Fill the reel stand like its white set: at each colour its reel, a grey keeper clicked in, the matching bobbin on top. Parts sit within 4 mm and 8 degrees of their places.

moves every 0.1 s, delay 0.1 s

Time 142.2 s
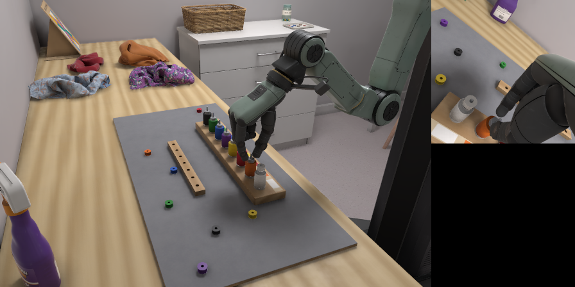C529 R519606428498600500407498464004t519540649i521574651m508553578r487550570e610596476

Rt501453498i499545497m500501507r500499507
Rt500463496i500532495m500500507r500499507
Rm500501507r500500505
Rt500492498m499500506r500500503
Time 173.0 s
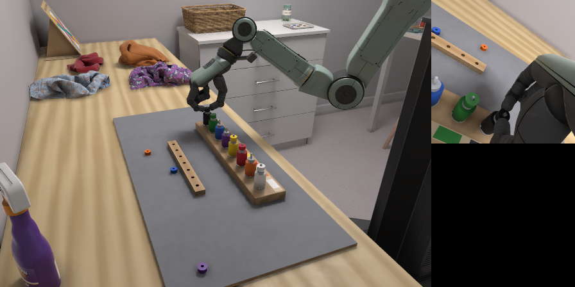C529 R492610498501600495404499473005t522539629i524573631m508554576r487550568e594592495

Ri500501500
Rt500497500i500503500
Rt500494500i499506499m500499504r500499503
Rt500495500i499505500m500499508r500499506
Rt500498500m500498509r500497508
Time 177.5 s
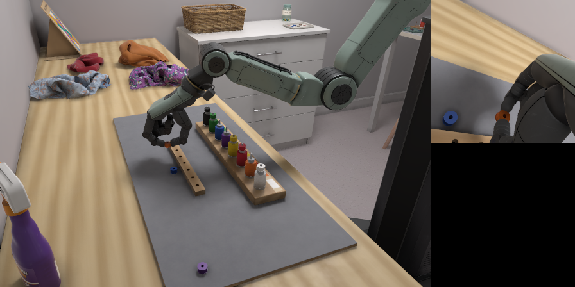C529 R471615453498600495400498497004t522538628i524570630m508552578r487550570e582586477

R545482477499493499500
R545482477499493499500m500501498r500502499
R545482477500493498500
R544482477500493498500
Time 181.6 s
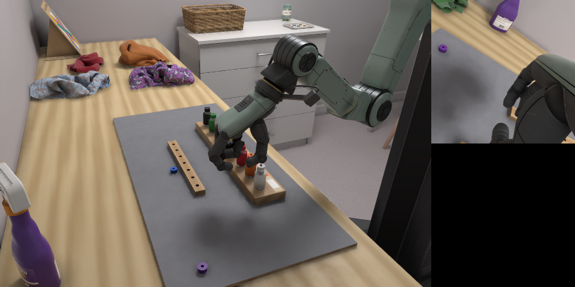C529 R509607404502600496404500473015t522532628i523581631m508552589r487548580e596590462

R481517450
R481517450
R481517452
R482517454
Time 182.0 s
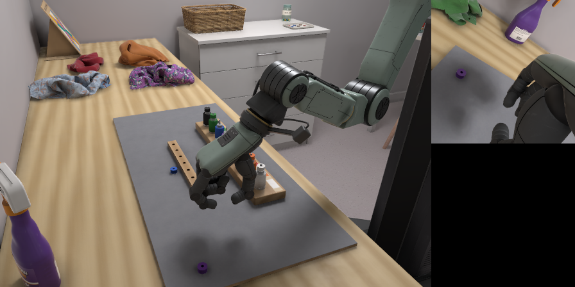C529 R500615382502600496404501473015t522532628i523581631m508552589r487548580e588582449

R483516458
R485515462
R488513471
R492511481
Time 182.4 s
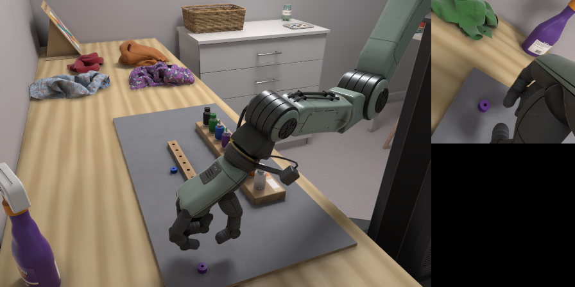C529 R494621366502600496404501473015t522532628i523581631m508552589r487548580e582574440

R497506491
hold
hold
hold
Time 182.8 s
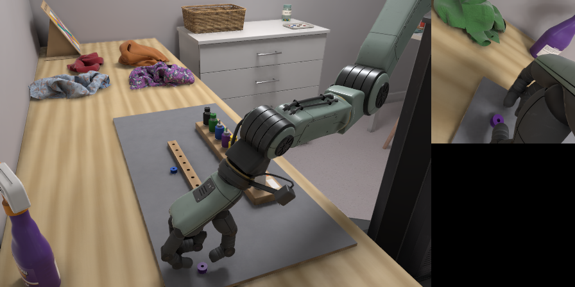C529 R492623361501600495404500473015t522532628i523581631m508552589r487548580e580571437

hold
hold
R499504501
R499508501
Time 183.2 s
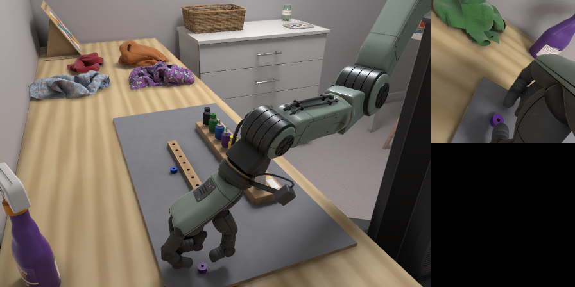C529 R492624361501600495404499473015t522532628i523581631m508552589r487548580e580571437

R500510500
R500509500t500502500i500498500
R500505500t500505500i500495500
R500502500t500508500i501491500
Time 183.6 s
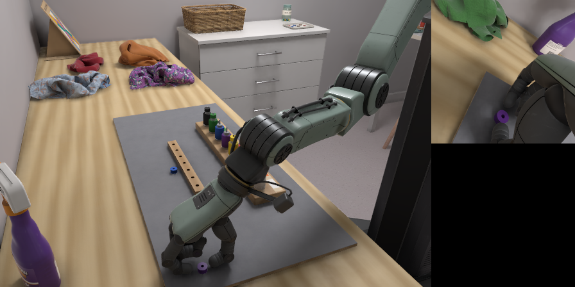C529 R491628361501600495404500473014t522533628i523580631m508552589r487548580e580571437

Rt500510500
R500501500t500500499i500499499r500500499
Rt501501499i501498498m500500497r500500497
Rt501501498i501496497m500500496r500500496
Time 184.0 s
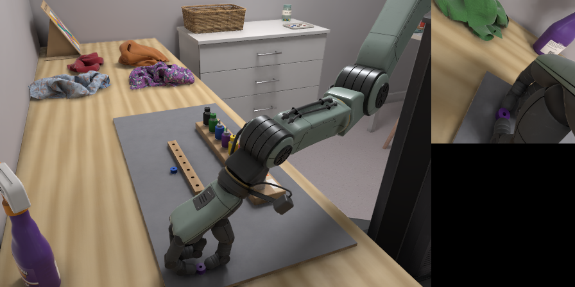C529 R491628361501600495404499473005t522539628i524574630m508552589r487548579e580571437

Rt501503498
Rt500504499i500496499m500500496r500500496
R500499501i500496499m500500496
R501493503t500504499m500500496r500500497
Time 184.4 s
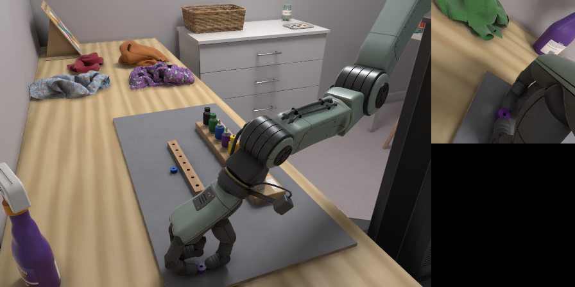C529 R491628361501600495404499473003t522540627i524572629m508552584r487548575e580571437

R501487508t501505499i501495499m500500496r500501497
R503484522i501495498m500500496r500501497
R504483536r500501497
R506484545t500505498i501494498m500501497r500501497
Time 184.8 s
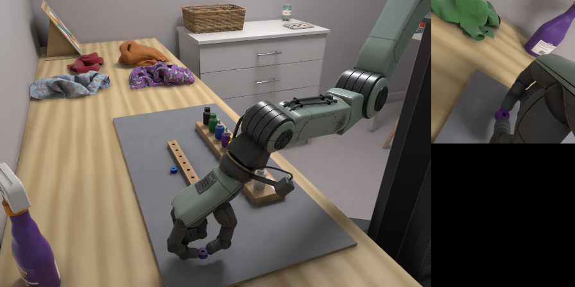C529 R492623368501600495404499473003t523540628i524572630m508552579r487549571e582574440

R506485550
R506486552
R506486552m500501499r500502499
R506487552
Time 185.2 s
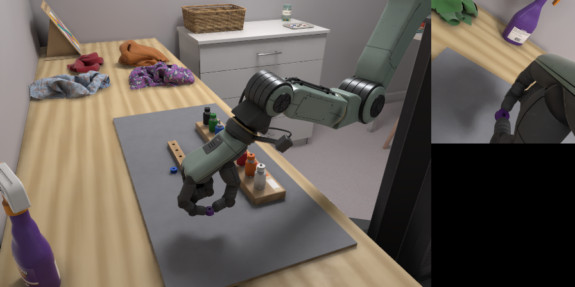C529 R495615392500600494404499473003t522540628i524571631m508554577r487551568e589585457

R506487552
R506486552
R506486552
R506487552
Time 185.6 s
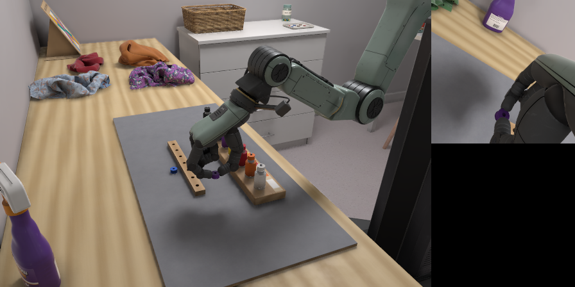C529 R498610412500600494404499473004t522540628i524571631m508554576r487552568e593589465

R506487552
R506486552
R506486552
R506487553
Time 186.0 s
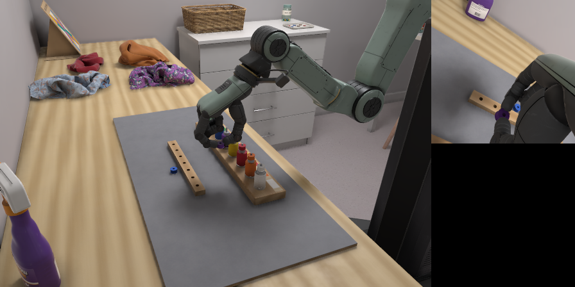C529 R501603435500600494404499473004t522540628i524571631m508554576r487552568e597592474

R506488553
R506496550
R506507547
R504514532
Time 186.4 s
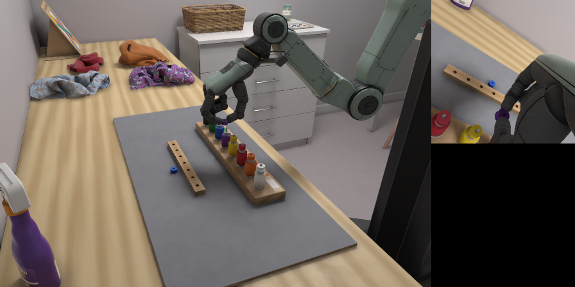C529 R504601459501600494404499472004t522540628i524571631m508554576r487552568e601594483

R501516515
R500512504
hold
hold
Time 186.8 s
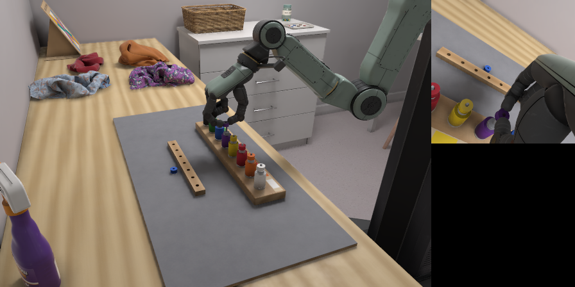C529 R505606463501600495404499472004t522540628i524571631m508554576r487552568e604595484

hold
hold
R501500500
R502501500
hold
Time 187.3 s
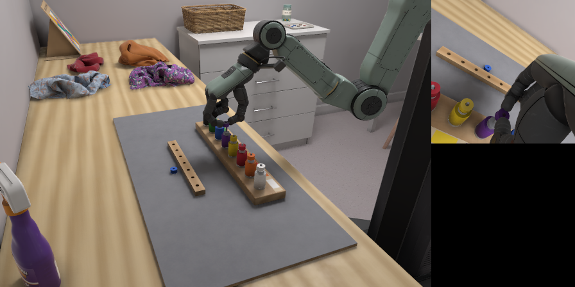C529 R505606463501600495404499473004t522540628i524571631m508554576r487552568e604595484

R501502501
R500503500
R500504500
R500504500
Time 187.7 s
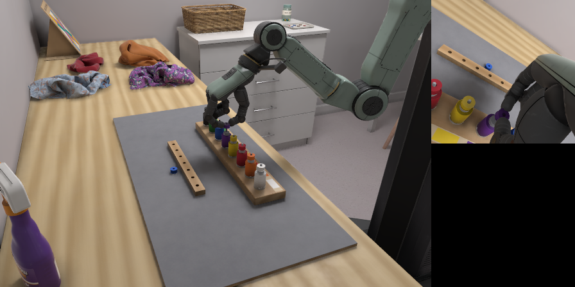C529 R505607463501600495404499473004t522540628i524571631m508554576r487552568e605596485

R500505500
R500505500
R500504500t501503499i501496498
R500504500t500501500i500499500
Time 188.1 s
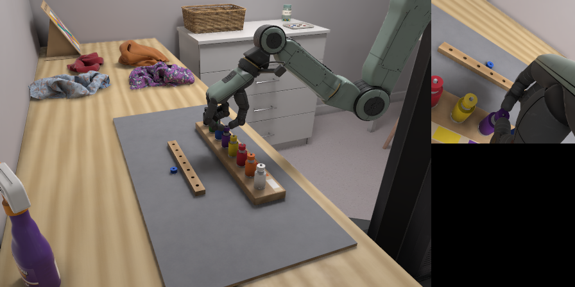C529 R505609463501600495404499473004t522540628i524571631m508554576r487552568e607596485

R500504500t500499500i500501500
hold
Rt500499500i500501500
Rt500499500i500501500
Rt500495501i499504500
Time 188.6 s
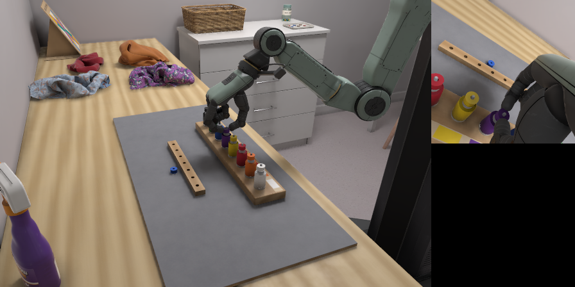C529 R505610463501600495404499473006t522539628i524573631m508554576r487552568e607596485

Rt500493501i499507499m500499505r500498505
Rt500496500i499505499m500498509r500497508
Rt501500500i500502500m500498509r500497508
R500499500t501499499i500502500m500500507r500499506
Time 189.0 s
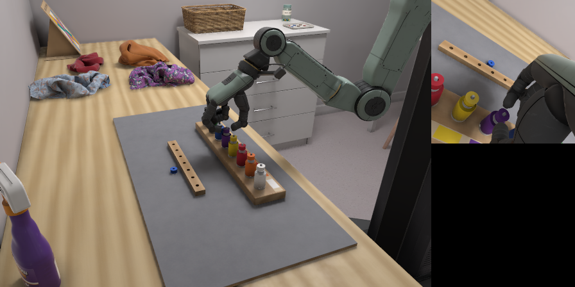C529 R505610463501600495404499473013t522533629i523579630m508552584r487549575e607596485

R500497500t500499500m500500505r500500504
R500494500500504500500r500500503
R500490500500511500500
R497486497500515500500
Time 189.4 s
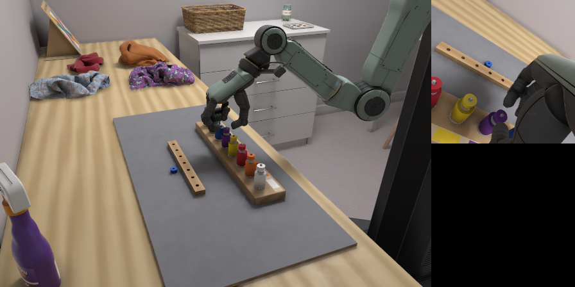C529 R505609464501600495403499477015t522533629i523581630m508552589r487549579e607596485

R493485494500517500500m500500501r500500501
R487488491500518500500
R482495487500518500500
R479502485501517500500
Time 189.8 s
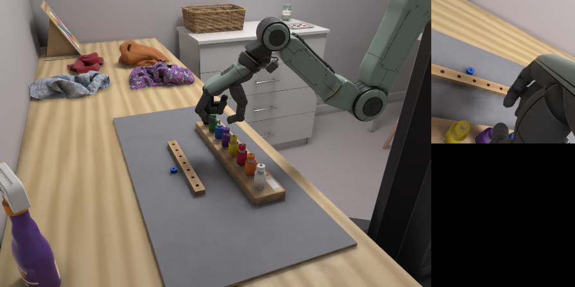C529 R501603461499600494400499504015t522532629i523581630m508552590r487549580e603595482

R479506485501517500500
R480508485500517501500
R480510486500517501500
R481511486500517500500
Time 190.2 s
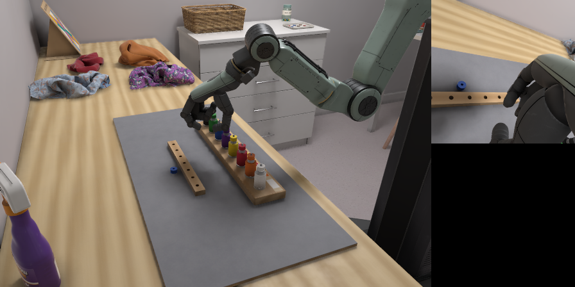C529 R491607453498600495406499533015t522532629i523581630m508552590r487549580e594591474

R481511486500517500500
R480512486500518500500
R480512486500518500500
R481512487500517501500
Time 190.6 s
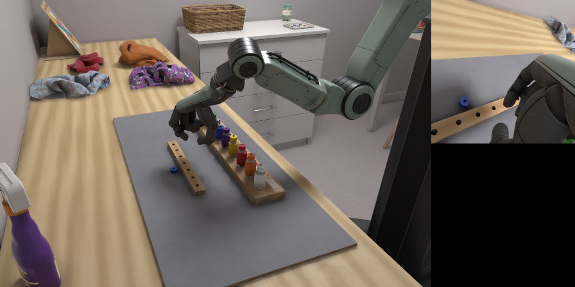C529 R483611448497600496416500554015t522532629i523581630m508552590r487549580e587588469

R482513487500517501500
R483514488500517500500
R485515489500517500500
R488515491500518501500
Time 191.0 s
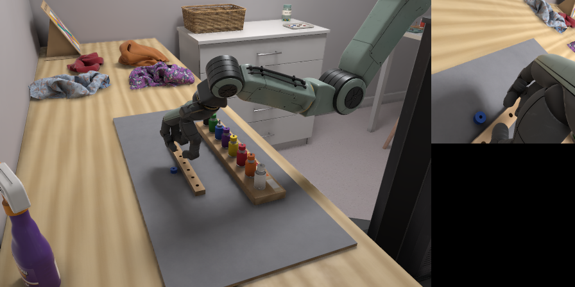C529 R474618442496600497436500577015t522532629i523581630m508552590r487549580e575579460

R492513494500518501500
R496510496500517500500
R499507499500517500500
R500504500500514500500
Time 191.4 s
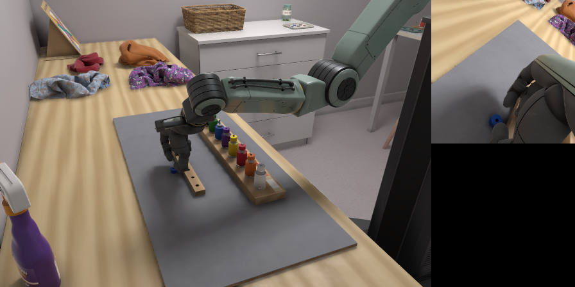C529 R472623440495600498456500590015t522532629i523581630m508552590r487549580e570573456

hold
hold
R500499500500500500500
hold
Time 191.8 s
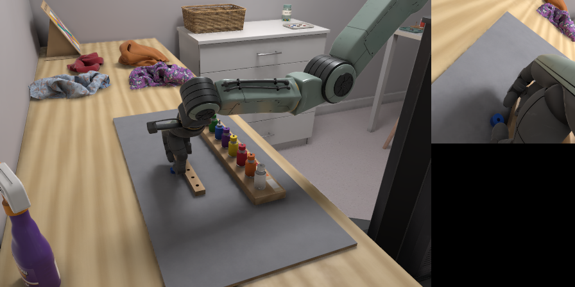C529 R472624440495600499464499593015t522532629i523581630m508552590r487549580e567570454

hold
R500504500
R500508500
R500509500
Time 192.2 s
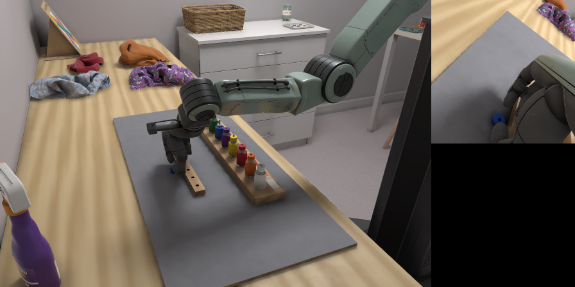C529 R472625440495600499465499593015t522532629i523581630m508552590r487549580e566570453

R500508500t500502500i500498500
R500505500t500505500i500495500
R500503500t500509500i501492500
Rt500510500i501490500
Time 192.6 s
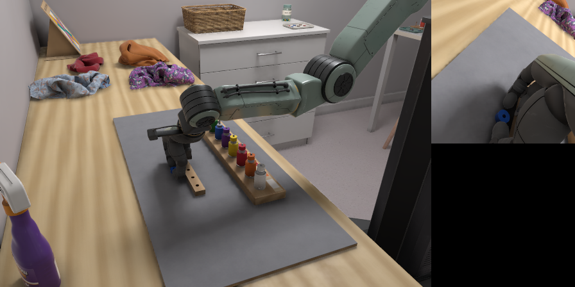C529 R472628440495600499464499593010t522535629i523578630m508552590r487549580e566570453

Rt500499499i500499499m500500499r500500499
Rt500499498i500499498m500500497r500500497
Rt501502497i501497497m500499496r500500496
Rm500500496
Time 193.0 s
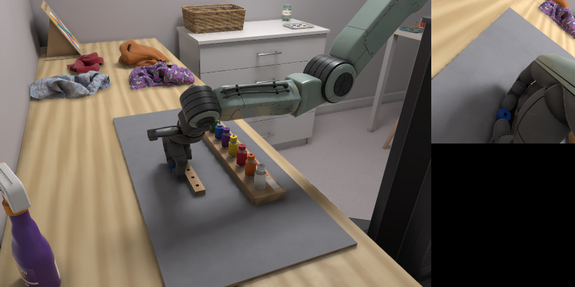C529 R472628440495600499464499593005t522538628i524573629m508552588r487549578e566570453

Rt501504499i501496499m500500496r500500497
Rt500504499i500496499m500500496r500500497
R500498500m500500496r500500497
R500495500500499500500t500504499i500496499m500500496r500500497
